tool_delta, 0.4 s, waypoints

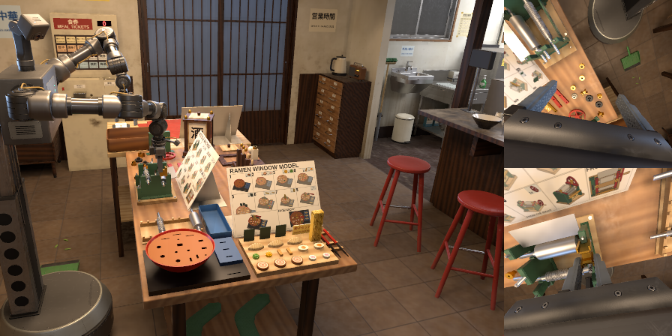R -411 768 1821, -1 100 1, 30 1 -95, 22. L -629 610 2059, 0 100 0, -92 0 39, 110. Base. Camera 941, 2 38 93, 100 -4 0

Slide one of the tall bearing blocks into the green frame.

R500499511500500500478 L500500500 B500500500
